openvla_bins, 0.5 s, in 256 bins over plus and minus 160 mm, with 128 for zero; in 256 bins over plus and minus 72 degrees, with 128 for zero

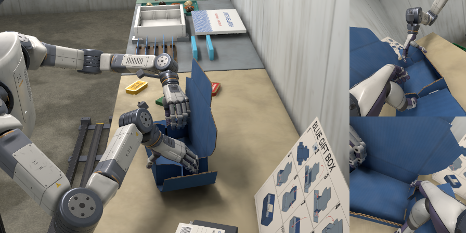R -8 151 1385, -3 75 66, 100 -1 6, 96, tips 16 -22 118, 21 117 118, 4 114 120, -13 116 116, -28 112 97. L -11 27 1560, 0 99 16, -31 -15 94, 53, tips 15 -13 124, 21 -81 125, 4 -81 126, -12 -81 121, -27 -84 109. Base. Camera 843, -4 -88 -48

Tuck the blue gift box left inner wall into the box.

128 128 128 128 128 128 255 128 128 128 128 127 128 129 130 127 128 128 128 128 128 128 127 144 137 157 129 132 60 129 107 124 127 139 126 128 135 126 128 133 128 128 134 128 128 128 128
